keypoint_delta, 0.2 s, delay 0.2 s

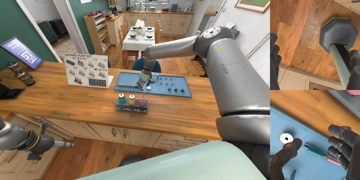R 79 550 529, -8 100 -4, -85 -9 -52, 48, tips 0 -34 145, 23 32 146, 0 32 147, -23 32 147. L -404 550 82, 0 100 0, 98 0 22, 126, tips 0 76 145, 23 -74 147, 0 -74 147, -23 -74 147. Base. Camera 1589, 0 75 67, 100 0 0

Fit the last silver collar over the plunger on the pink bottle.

R538536558472501527548501459t500501500i500500500m500500500r500501500 L500500500 B500500500
